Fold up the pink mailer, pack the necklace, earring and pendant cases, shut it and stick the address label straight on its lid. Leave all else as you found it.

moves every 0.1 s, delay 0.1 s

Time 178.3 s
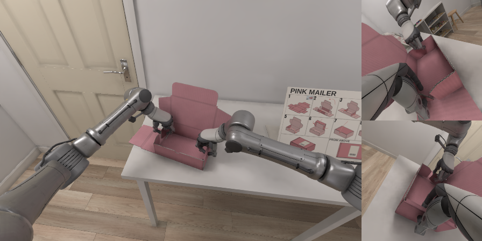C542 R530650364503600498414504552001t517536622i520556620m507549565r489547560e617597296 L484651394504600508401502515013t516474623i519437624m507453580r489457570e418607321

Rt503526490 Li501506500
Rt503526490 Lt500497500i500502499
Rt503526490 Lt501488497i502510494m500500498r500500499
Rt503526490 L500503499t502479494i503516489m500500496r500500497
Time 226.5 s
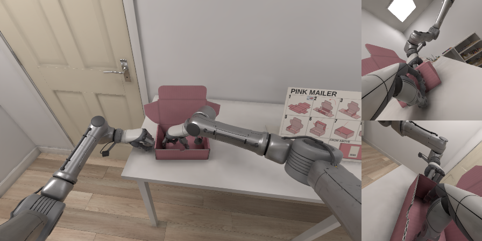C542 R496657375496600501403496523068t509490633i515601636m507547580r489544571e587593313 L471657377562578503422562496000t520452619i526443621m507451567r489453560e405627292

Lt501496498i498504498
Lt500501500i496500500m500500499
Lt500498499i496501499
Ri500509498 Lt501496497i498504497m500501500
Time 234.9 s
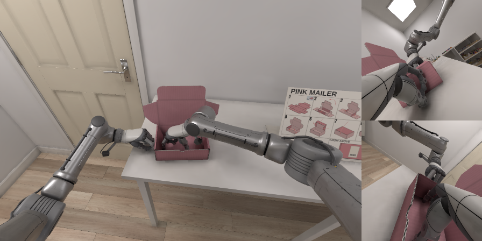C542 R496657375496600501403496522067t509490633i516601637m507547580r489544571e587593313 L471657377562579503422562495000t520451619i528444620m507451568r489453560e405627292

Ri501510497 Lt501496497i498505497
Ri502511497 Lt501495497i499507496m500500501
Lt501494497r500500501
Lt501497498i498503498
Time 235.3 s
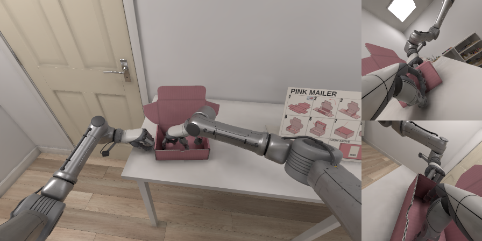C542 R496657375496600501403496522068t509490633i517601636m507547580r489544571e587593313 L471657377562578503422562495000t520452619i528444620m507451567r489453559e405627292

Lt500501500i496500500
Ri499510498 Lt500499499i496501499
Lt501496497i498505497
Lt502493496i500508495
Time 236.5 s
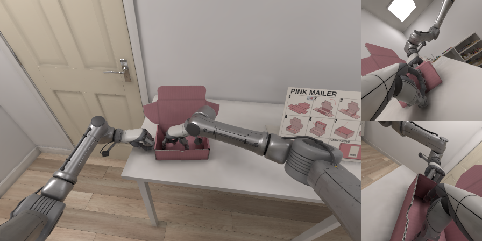C542 R496657375496600501403496522068t509490633i517601637m507547580r489544571e587593313 L471657377562578503422562495000t520452619i528444620m507451567r489453559e405627292

Ri499510498 Lt500499500i496500500m500501500r500500499
Lt500498499i496501499r500500499
Ri500508499 Lt501496497i498505497
Ri502509498 Lt501494496i500508495r500500501
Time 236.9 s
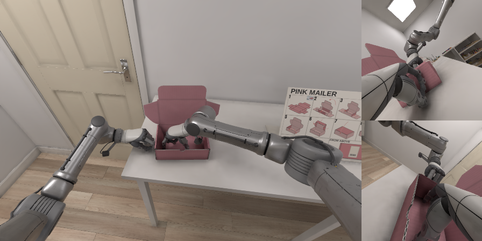C542 R496657375496600501403496523068t509490633i515601636m507547580r489544571e587593313 L471657377562578503422562496000t520452619i526443621m507451567r489453559e405627292

Ri502510498
Lt501496498i497503498m500499500
Lt500499500i496500500m500499499r500500499
Lt501497499i497502499m500499500r500500499
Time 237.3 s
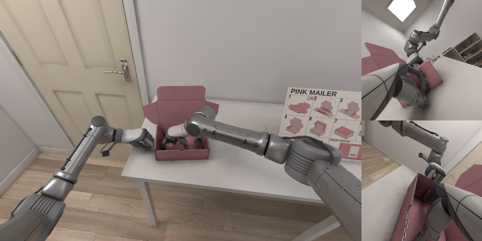C542 R496657375496600501403496522068t509490633i517601637m507547580r489544571e587593313 L471657377562579503422562495000t520452618i528444620m507452567r489453560e405627292

Ri501511497 Lt501496498i498504498
Lt501495497i499506496m500500501
Lr500500501
Lt501497498i498503498
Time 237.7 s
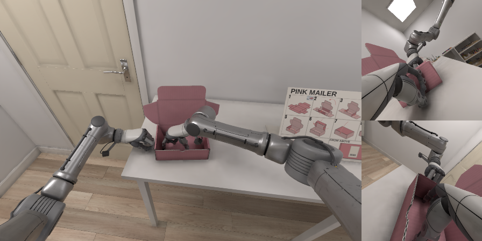C542 R496657375496600501403496523068t509490633i517601636m507547580r489544571e587593313 L471657377562578503422562495000t520452619i527443620m507451567r489453559e405627292

hold
Ri499510498
Li498504498
Lt501496498
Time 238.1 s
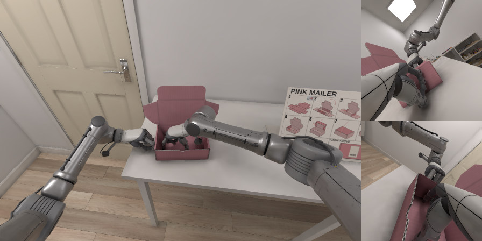C542 R496657375496600501403496522068t509490633i517601636m507547580r489544571e587593313 L471657377562578503422562495000t520452619i527443620m507451567r489453560e405627292

Li498505497
Lt501497498i498504498
R499501497500498502500 L503501500t501496498
R499501496500495502500i499511497 L503500500t501496497i498504497
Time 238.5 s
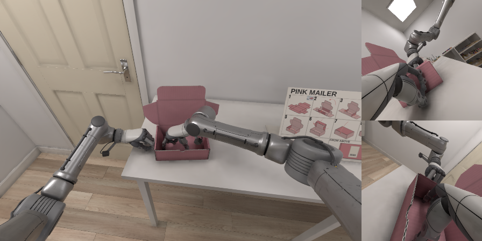C542 R496657375496600501403496522068t509490633i517601637m507547580r489544571e587593313 L471657377562578503422562495000t520452619i528444620m507451567r489453560e405627292

R500502495500494502500 L503499501t500499499i497502499
R500502494500493502500 L503499502t499502501i496499501
R500502494500493502500i503511498 L502498502t499503501i496498501r500500499
R500502494500493503500i504510498 L503498502t500501501i498500500
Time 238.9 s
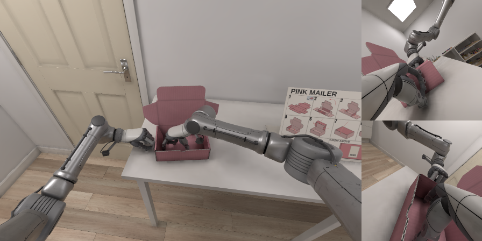C542 R497657374497600500401497516068t509491633i514602636m507547580r489544571e587592314 L471657377562578503422562495000t519453619i526443621m507451567r489453560e406627293

R499502495500494503500 L503498502t499502501i499498500
R499502496i505510498 Lt500502501i500498501m500501501r500501501
Ri505510498 Li499497501m500501502r500501502
Ri506510498 Lt500501500i500498500
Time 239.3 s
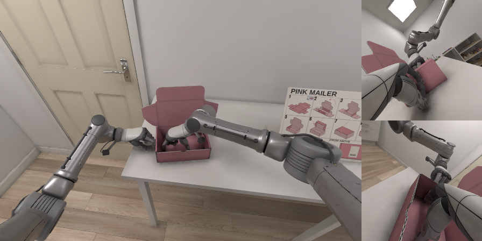C542 R497657373497600500401497511068t509490633i514602636m507547580r489544571e587592314 L471657378562578503422562496000t519456620i524442621m507452568r489454560e406626293

Lt501494497i501505497m500501502r500501502
Ri506509499 Lt503486493i501513491
Ri505508499 Lt503485492i501514490m500500499r500500499
Lt502491496i503506496m500500497r500499497
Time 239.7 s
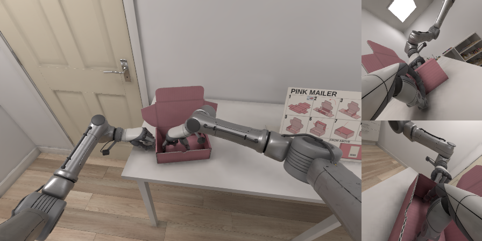C542 R497657373497600500401497511068t509490633i517602636m507547580r489544571e587592314 L471657378562578503422562495000t519454619i521444620m507452570r489455562e406626293

Rt500500501i499508498 Lt500497500i504501500
Ri499508499m500500502 Lt499503502i502495502m500499497r500499497
Ri500509499m499501515r500499506 Lt499505503i497494503m500499500r500499500
Ri505510499m498516538r499502530 Lm500500503r500501503
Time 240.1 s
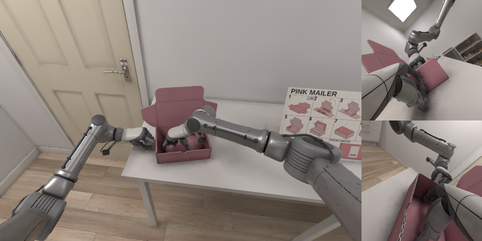C542 R497657373496600500401496509068t509489633i516600637m507547581r489544571e586592314 L471657378562578503422562495000t519455620i524443621m507452566r489453559e406626293

Ri506513497m499548550r499533556 Lm500501505r500502505
Rm500560538r500564552 Lt500500501i499498501m500501504r500502504
Rm501548516r501564528 Lt500499500i499499501m500500503r500501503
Ri504514497m501521503r501539504 Lt501498500i499500501m500500502
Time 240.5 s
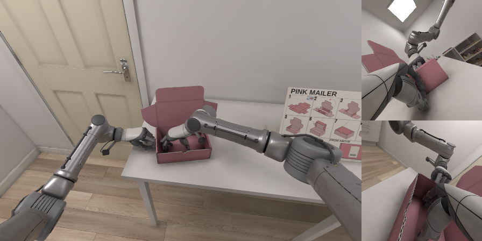C542 R497657373496600500401496510092t509489632i519601637m505594635r488587632e587592314 L471657378562578503422562495000t519457621i523442622m507453571r489455563e406626293

Ri504515496m501521500r500515498 Li499500501
Ri505517495m501523500 Lt500498500r500500501
Ri506518494m501526499r499505499 Lm500500501
Ri507519494m501528499r499505499 Li500499500
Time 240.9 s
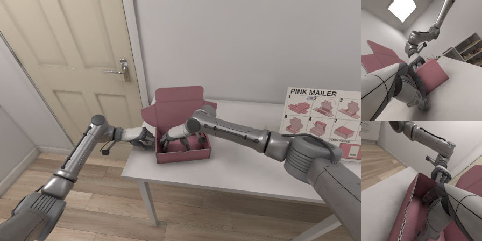C542 R497657373497600501401497510098t509490633i521607636m506602635r489611632e587592314 L471656378562578504422562495000t519456622i522443622m507452573r489455565e405626293

Ri504505498m501516497r500502500
Ri501498501r501500500
Rr500499500
Rt500502500i499499500r500499500
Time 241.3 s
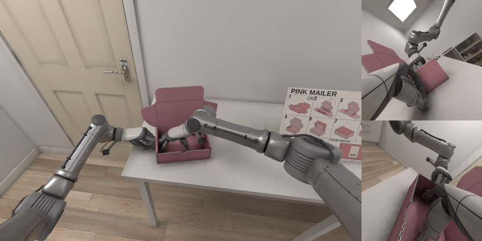C542 R497657373496600500401496509104t509489632i526613635m506615636r489614631e587592314 L471657378562578503422562495000t519456622i522443622m507452574r489455565e406626293

Rt500503500m501510496
Lt501498499
Rt501505501m501509497
Rt501505501
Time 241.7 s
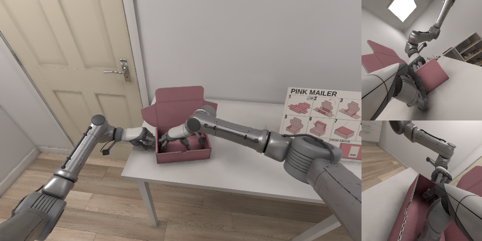C542 R497657373496600500401496509104t509489632i525613634m506615635r489613631e586592314 L471657378562578503422562495000t519456622i522443622m507452574r489455565e406626293

Rm501508497
hold
Rm501507497
Rm501507498
Rm501506498
Rm501506499
Rm501505499
hold
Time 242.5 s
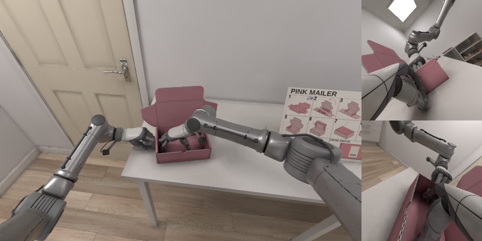C542 R497657373496600500401496509104t509490632i525613634m506615635r489613631e586592314 L471657378562578503422562495000t519456622i522443622m507452574r489455565e406626293

hold
Rm501504499
hold
hold
Rm501503499
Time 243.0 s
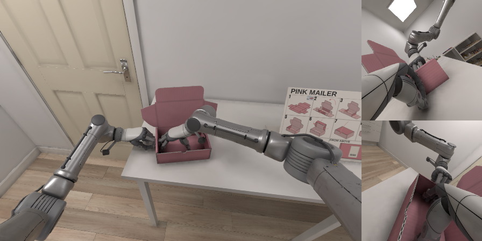C542 R497657373496600500401496509104t509489632i525613634m506614635r489613631e586592314 L471657378562578503422562495000t519456622i522443622m507452574r489455565e406626293

hold
hold
hold
Rm501503499
Rm501503500
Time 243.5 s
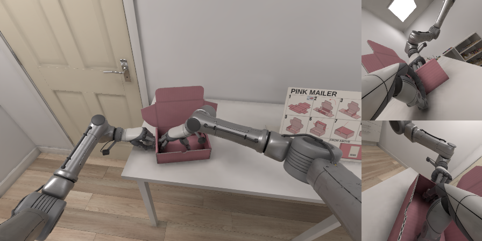C542 R497657373496600500401496509104t509489632i525613634m506614635r489613631e586592314 L471657378562578503422562495000t519456622i522443622m507452574r489455565e406626293

hold
Rm501503500
Rm502502499
hold
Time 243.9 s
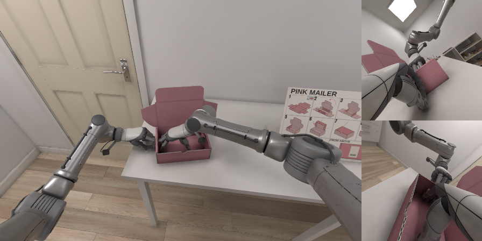C542 R497657373496600500401496509104t509489632i525613634m506614636r489613631e586592314 L471657378562578503422562495000t519456622i522443622m507452574r489455565e406626293

hold
hold
Rm501503500
hold
hold
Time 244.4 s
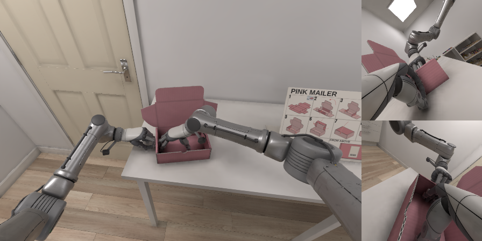C542 R497657373496600500401496509104t509489632i525613634m507613635r489613631e586592314 L471657378562578503422562495000t519456622i522443622m507452574r489455565e406626293

Rm500502499
hold
hold
hold
hold
hold
hold
hold
hold
hold
hold
hold
hold
Rm500503499
hold
hold
hold
hold
hold
hold
Rm500504500
hold
hold
hold
hold
Rm500503499
hold
hold
hold
hold
hold
hold
hold
hold
Rm501503499
hold
hold
hold
hold
Rm500503499
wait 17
Rm501504499
hold
hold
hold
hold
Rm500504500
hold
hold
hold
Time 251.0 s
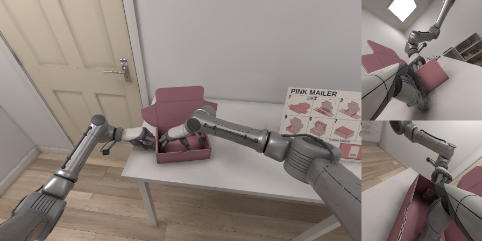C542 R497657373496600500400496509104t509489632i525613634m506613635r489613631e586592314 L471657378562578503422562495000t519456622i522443622m507452574r489455565e406626293

hold
Rm500503499
hold
hold
hold
hold
Rm500503499
hold
hold
hold
Rm501503499
hold
hold
hold
hold
Rm500503499
hold
hold
hold
hold
hold
hold
hold
hold
hold
Rm500504499
hold
hold
hold
Rm501504500
hold
hold
hold
hold
Rm500503499
hold
hold
hold
hold
hold
hold
hold
Rm500503499
hold
hold
hold
hold
hold
hold
hold
hold
hold
Rm501503499
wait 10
Rm500504499
hold
hold
hold
hold
hold
hold
Rt500501501m500501500
Ri499500500m500497500
Ri496500500m499476497r499486501
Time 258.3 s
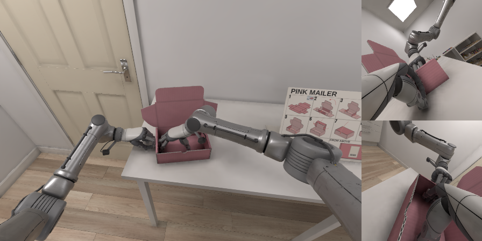C542 R497657373496600500400496509104t509488632i525613634m506611635r489613631e586592314 L471657378562578503422562495000t519456622i522443622m507452574r489455565e406626293

Ri494500500m499448478r499455492 L502499499
Rm500445458r500433462 Li499501500
Ri497500500m501463455r501447445
Ri497500500m501486471r502476454 Li500501500
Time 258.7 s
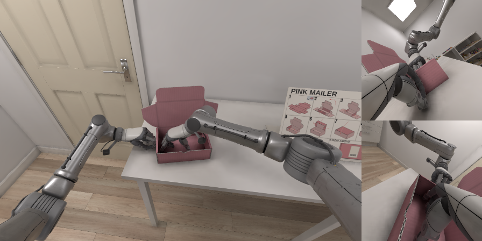C542 R496657373495600500400495509081t508487632i519612635m505554604r488553609e586592313 L471657378562579503422562495000t519456622i521443622m507452574r489455565e406626293

Ri497500500 Lt500498500
Rt501504502m500498493r501499493
Rt501508502i499499500m500500494r500501495 Lt500497500
R502497498t502511502i500497501 L498495499
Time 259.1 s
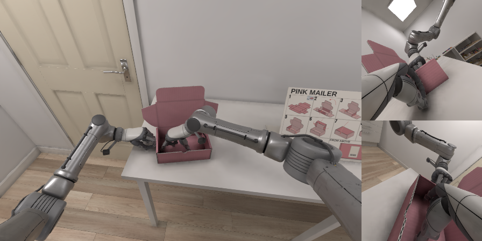C542 R496657373495600500400495509076t508487632i516611635m506547583r490542574e586592313 L471657378562579503422562495000t519456622i521443623m507452574r489455565e406626293

R504492498t502513502i500494501 L495489498
R508491499500502501500t502511501i500493500e507494501 L495490498
R513494501500505500500i500491500 L498495498
R516497502500507499500i500491499
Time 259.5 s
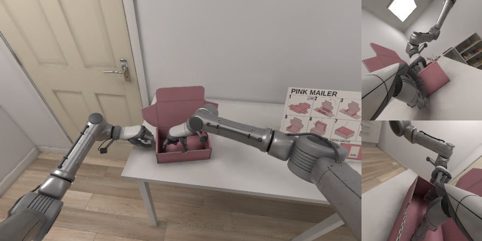C542 R499655373495600500401495511058t510501636i516602636m506547580r489543571e589591313 L469654378562579503421562495000t519455622i521442623m507452574r489455565e404626293

R516498502500507499500t501502498i500490496
R515497502500507500500t501505500i500489493 L500495497500498502500t500501499i500499500m500500501r500500501
R515497502500506500500t502509496i500490490 L499489493499495505500t499508500i500493501m500501504r500501503
R515498501500506499500t502510493i500490491 L499485490499493506500t497515501i499487501m500500506r500501505
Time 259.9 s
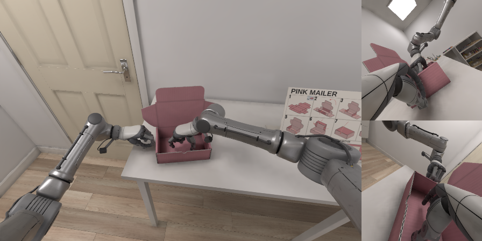C542 R505654374496600500402496521047t511505634i516588630m506547580r489543571e594590311 L469653377560580504420560493000t519456622i521441623m507452574r489455566e403626291

R515498501500507499500t503511490i501491495 L500484490499492506500t497514500i498487500m500500505r500501505
R514499502500508499500t502510491i500496498 L500485490499492506500i498492500
R510500501500508500500t502509496 L500485491499493506500i498497500
R508501500500508500500t499501502i500497499r500500499 L504485495499495507500i499500500
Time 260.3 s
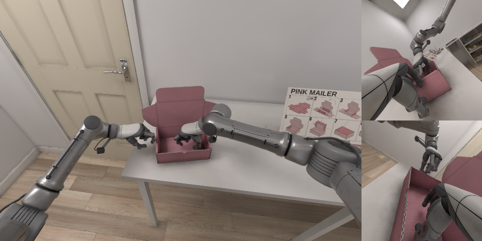C542 R511654375497600501405497532028t514519623i517579623m506547580r489543571e599590310 L468646373551586509416552482014t516470622i520428624m507453580r489457571e397626285

R508502500500508499500t499496502i500499500r499500500 L509486499499498508500t500499500i499501500
R508502500500508499500t500499498r500500501 L512487501498500509500t500499500
R508501500500508499500t501502497r500500501 L513486502498500510500i499501500
R508501500500508499500t501504498 L513487502498500510500t500499500
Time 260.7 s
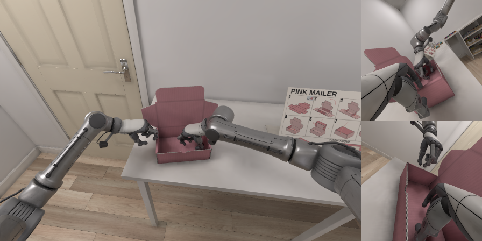C542 R514655376498600500410498543028t514519623i517578623m506547580r489543572e602592307 L471641373539592508411540478013t516470622i518428624m507453580r489457571e394623287

R508502500500508499500t501504500 L513490501498500510500
R509502500500508499500t500503500i500497500r500500499 L513494500498500510500
R509501500500508499500t500500499i500500501 L513498500498500509500
R506507499500505500500t500501500i500501500 L510508500498500507500
